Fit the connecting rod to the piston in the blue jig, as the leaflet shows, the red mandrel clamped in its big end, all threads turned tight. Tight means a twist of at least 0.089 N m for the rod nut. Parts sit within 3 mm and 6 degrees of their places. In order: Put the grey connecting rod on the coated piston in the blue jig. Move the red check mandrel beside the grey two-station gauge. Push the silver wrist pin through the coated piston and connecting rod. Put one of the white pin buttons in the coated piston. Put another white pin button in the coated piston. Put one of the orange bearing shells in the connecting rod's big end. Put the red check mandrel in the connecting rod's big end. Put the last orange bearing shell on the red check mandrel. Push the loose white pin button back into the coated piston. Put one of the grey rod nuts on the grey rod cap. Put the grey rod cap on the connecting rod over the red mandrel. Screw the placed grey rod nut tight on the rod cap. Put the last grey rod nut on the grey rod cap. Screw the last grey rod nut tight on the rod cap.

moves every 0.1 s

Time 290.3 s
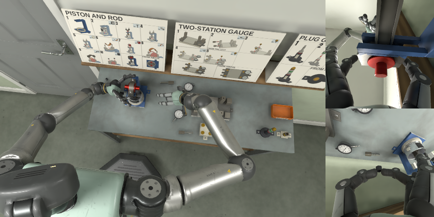C574 R520786345471585544408487463007t500486629i523584642m500510631r477584642e575712248 L462779354589457487514499599104t500563645i523404635m500442646r477404635e366756299

Lt500498500i500494495r500494495
Lt500497500i500498498r500496497
Li500496497r500498498
Rm500497499 Lt500498500
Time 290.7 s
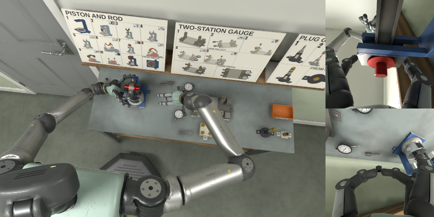C574 R520786345471585544408487463007t500486629i523584642m500510631r477584642e575712248 L462779354589457487514499599102t500561645i523400632m500442646r477397629e366756299

L495499499t500498500i500497497
L487499500r500497497
L478499501r500496496
L472499502r500496496
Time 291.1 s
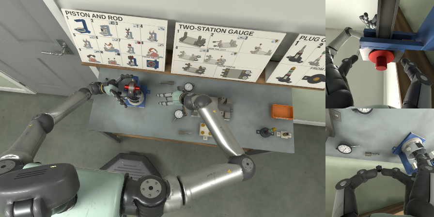C574 R520787345470585544408487463007t500486629i523584642m500511631r477584642e575712248 L458779355589457487514499599100t500560645i523397629m500442646r477400632e363756299

L471499502r500496496
Rt500504498m500495498 L476499501
L484499500r500496496
hold
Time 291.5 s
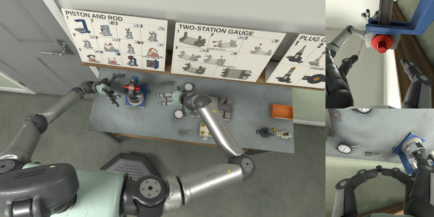C574 R519786345471585544408487463007t500486629i523584642m500511631r477584642e575712248 L448779356589457487514499599100t500560645i523397629m500442646r477401632e357755298

hold
hold
L502502496498496503500t500503500m500497500
L504504492495490507500t500504500
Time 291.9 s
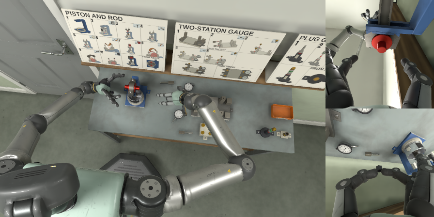C574 R520787345470585544408487463007t500486629i523584642m500511632r477584642e575712248 L448780356590458489512500599101t500560645i523397629m500441646r477401632e355755297

L507507488492484511500m500497500r500496496
L510509484491479513500t500502500
L512510482490477515500
L513511483489476515500r500496496
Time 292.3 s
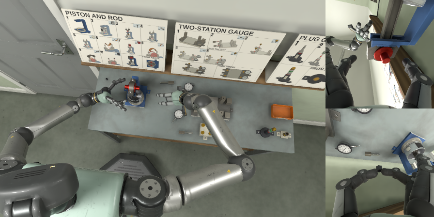C574 R519786345471585544408487463007t500486629i523584642m500511632r477584642e575712248 L453784351595477520482513598107t500563645i523397629m500439647r477401633e338759282

L513510484489475515500
L514511483489475515500
L512511484489475514500r500496496
L512511486489475514500
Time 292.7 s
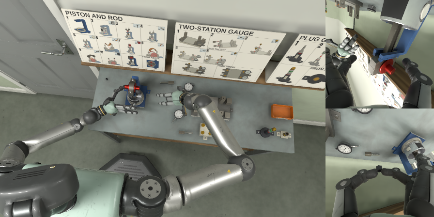C574 R520786345471585544408487463007t500486629i523584642m500511632r477584642e575712248 L459790345583503555445520581107t500563645i523397629m500439647r477402633e335765267

L511513488489475514500e528522477
L509515490490475514500r500496496
L507516493490475514500
L505517495489475514500
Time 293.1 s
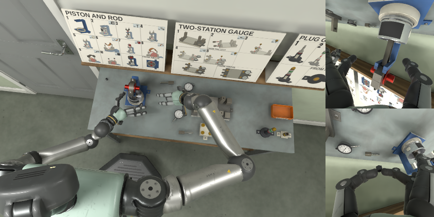C574 R520786345471585544408487463007t500486629i523584642m500511632r477584642e575712249 L462796342559525577419517556107t500563645i523397629m500439647r477402633e351775257

L504519497490475514500r500496496
Rt500503499m500494497 L503520498491476513500
L503516498492480511500
L501510499494486508500r500496496
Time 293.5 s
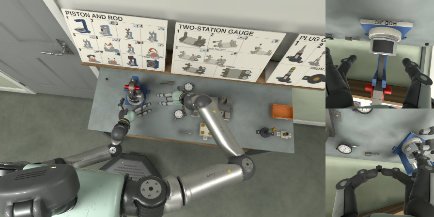C574 R520786345471585544408487463007t500486629i523584642m500511632r477584642e575712249 L462805341523546586403505523107t500563645i523397629m500439647r477402634e380780250

L499504499497492505500
hold
L499499500
hold
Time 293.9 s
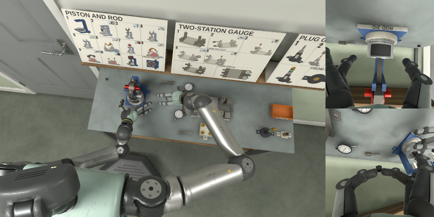C574 R520786345471585544408487463007t500486629i523584642m500511631r477584642e575712249 L462807341511551586401500513107t500563645i523397629m500439647r477403634e387779250

Lr500496497
hold
L499500500
L499503505501500499500r500496496
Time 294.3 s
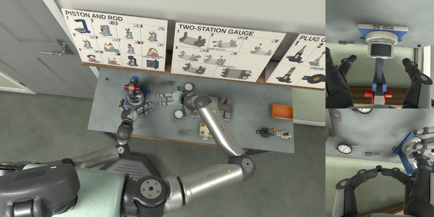C574 R520786345470585544408487463007t500486629i523584642m500511631r477584642e575712249 L463807341511551586401500513107t500563645i523397629m500439647r477401632e387779250

L499506511
L500508515501501500500r500496497
L500509517501501500500
L500509517
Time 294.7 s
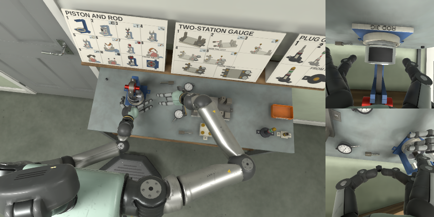C574 R520786345471585544408487463007t500486629i523584642m500511631r477584642e575712249 L463811347512549586401500513107t500563645i523397629m500439647r477399631e387779253

L501508514r500499499
L500506512
L500505510
L500503505
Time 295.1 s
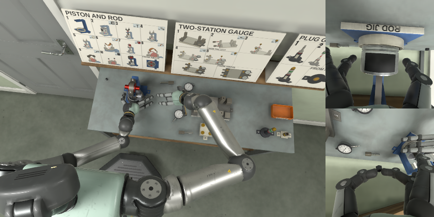C574 R520786345471585544408487463007t500486629i523584642m500511631r477584642e575712249 L463814353512549586401500514107t500563645i523397629m500439647r477397629e388778256

hold
hold
Lt500498500m500502500
Lt500494500m500506500
Lt500491500m500509500
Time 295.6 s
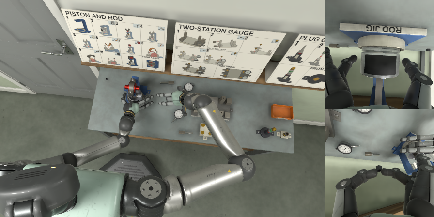C574 R520786345471585544408487463007t500486629i523584642m500511631r477584642e575712249 L464815354512549586401500514101t500561645i523397629m500442646r477398629e388778256

Lt500489500m500511500
Lt500491500m500511500
Lt500493500m500507500
Lt500494500m500505500
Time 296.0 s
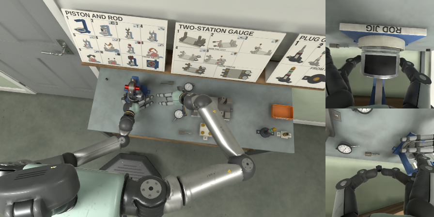C574 R520786345471585544408487463007t500486629i523584642m500511631r477584642e575712249 L464815354512549586401500514081t500552645i523397629m500453646r477398629e388778256

Lt500494500m500505499
Lt500503500i500501501m500506500
Lt500498501i500505504m500513500r500504504
Lt500492501i500506505m500520499r500506505
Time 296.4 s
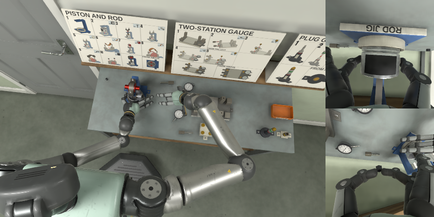C574 R520786345471585544408487463007t500486629i523584642m500511631r477584642e575712249 L464815354512549586401500514079t500553645i523400631m500456646r477399631e388778256

Lt500489500i500506505m500519498r500506505
Lt500483499i500506505m500521494r500506505
Li500506505r500506505
Li500507505r500507505
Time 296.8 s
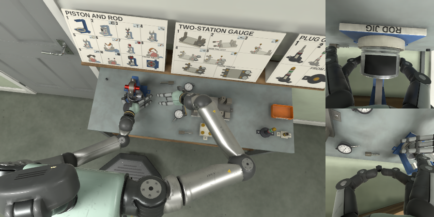C574 R520786345471585544408487463007t500486629i523584642m500511631r477584642e575712249 L464815354512549586401500514077t500551645i523405636m500457645r477405636e388778256

Rm500494496 Lt500486500i500507504r500506504
Li500507504
Li500507504r500504503
Li500507504r500505503
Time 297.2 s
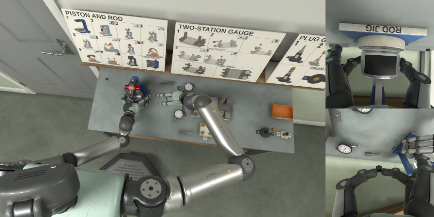C574 R520786345471585544408487463007t500486629i523584642m500510631r477584642e575712249 L464815354512549586401500514077t500551645i523415641m500457645r477411640e388778256

Li500507504r500504502
Lr500501500
Li500504502r500501500
Lr500503502
Lr500505502
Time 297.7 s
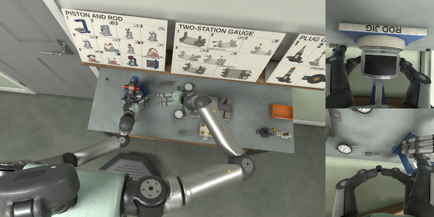C574 R520786345471585544408487463007t500486629i523584642m500510631r477584642e575712249 L464815354512549586401500514077t500551645i523421645m500457645r477416642e388778256

Li500501500r500504502
Li500501500r500502501
Lr500503501
hold
